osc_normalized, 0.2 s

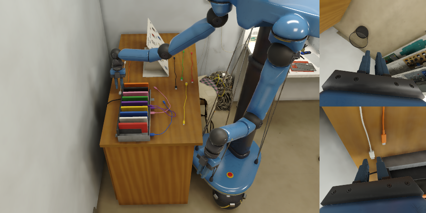R 569 -539 805, 12 23 -97, -87 49 0, 24. L 516 305 847, 30 3 -95, -12 99 0, 18. Base. Camera 1018 812 1915, -36 -64 -68, -87 50 -1

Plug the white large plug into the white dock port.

[0.001, 0.004, -0.123, -0.011, 0.004, -0.012, 0.49, 0.000, 0.000, 0.000, 0.000, 0.000, 0.000, 0.62, 0.000, 0.000, 0.000]
